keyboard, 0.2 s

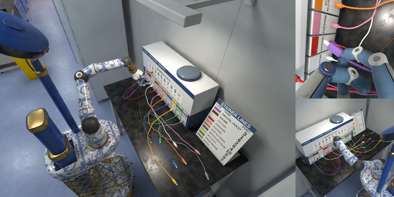R -53 850 1030, 48 87 6, -87 49 -12, 14, tips 0 28 102, 9 1 144, -9 1 144. Base. Camera 1892, -2 70 71, 100 3 0

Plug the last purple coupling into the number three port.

> d9 r11 w32 q8 x14
